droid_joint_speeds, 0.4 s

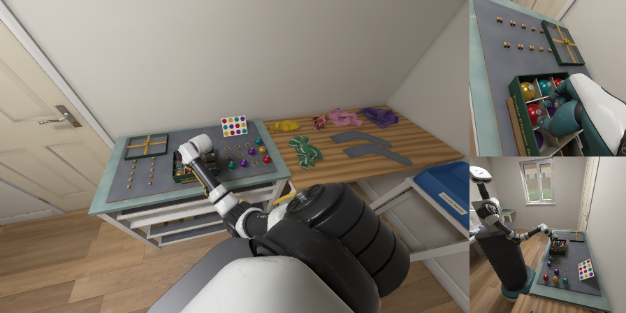R joints 22 1 90 10 -75 -14, 556 -208 91, 0 0 -100, 97 26 0, 9, tips 15 30 125, 15 64 126, 7 43 65, -10 41 58, -22 40 53. Torso joints 447. Base. Head -42 49. Camera 50 -55 717, 49 -44 -75, -67 -74 0

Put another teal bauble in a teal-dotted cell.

[-0.28, 0.59, 0.37, 0.56, -0.06, 0.12, 0.92, -0.001, 0.003, 0.000, 0.000, 0.000, 0.000, 0.000, -0.001, 0.012, 0.000, 0.000, 0.012, -0.001, 0.000, 0.004, 0.000, 0.000, 0.000, 0.000, 0.00, 0.00]
